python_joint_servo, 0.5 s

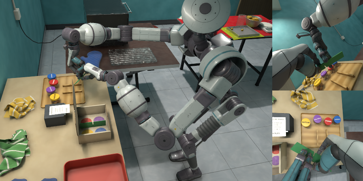R joints 109 36 -63 75 83 -108 71, 804 -196 175, -59 41 -70, 57 -40 -72, 22, tips 22 29 153, 22 88 155, 9 56 79. L joints 71 14 -41 108 13 -49 24, 815 -145 182, 57 -39 -73, -60 41 -69, 0, tips 22 -49 153, 31 -67 154, 5 -66 155. Torso joints 363. Base. Camera 803 1108 1047, -21 -76 -62, -97 22 5
right.servo_j([1.899, 0.637, -1.103, 1.314, 1.449, -1.884, 1.246])
right.gripper.move(0.022)
right.move_thumb(0.022, 0.029, 0.153)
right.move_index(0.022, 0.088, 0.155)
right.move_middle(0.009, 0.056, 0.079)
left.servo_j([1.231, 0.242, -0.713, 1.893, 0.228, -0.850, 0.412])
left.gripper.move(0.000)
left.move_thumb(0.022, -0.049, 0.153)
left.move_index(0.031, -0.067, 0.154)
left.move_middle(0.005, -0.066, 0.155)
torso.move(0.363)
base.move(0.000, 0.000, 0.000)

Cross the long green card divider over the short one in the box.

right.gripper.move(0.029)
right.move_thumb(0.022, 0.023, 0.153)
right.move_index(0.022, 0.093, 0.155)
right.move_middle(0.009, 0.055, 0.082)
left.move_thumb(0.024, -0.070, 0.145)
left.move_index(0.030, -0.055, 0.149)
left.move_middle(0.006, -0.057, 0.151)
